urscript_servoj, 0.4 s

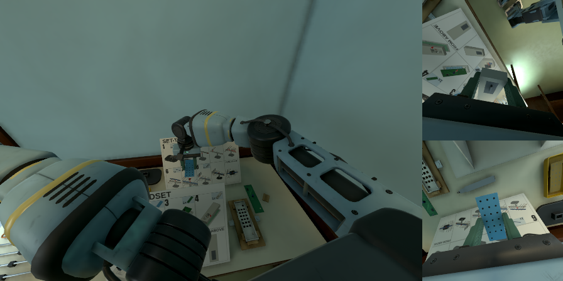R joints 104 5 -110 50 104 -77 54, 594 -77 200, 1 -1 -100, 19 98 -1, 41. L joints 112 5 -95 134 -89 96 -15, 232 34 274, 22 19 -96, -62 79 1, 51. Torso joints 503. Base. Camera 117 -28 667, 79 -25 -56, -31 -95 0
servoj([1.8098, 0.0943, -1.9217, 0.8712, 1.8221, -1.3419, 0.9368]) # right
rq_move(159) # right
servoj([1.9575, 0.0922, -1.6660, 2.3326, -1.5447, 1.6740, -0.2554]) # left
rq_move(136) # left
set_torso([0.503])
set_base([0.000, 0.000, 0.0000])

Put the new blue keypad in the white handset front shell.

servoj([1.8111, 0.0935, -1.9225, 0.8739, 1.8215, -1.3428, 0.9404]) # right
rq_move(166) # right
servoj([1.9583, 0.0929, -1.6655, 2.3368, -1.5451, 1.6743, -0.2518]) # left
rq_move(159) # left
set_base([-0.018, -0.057, -0.1278])
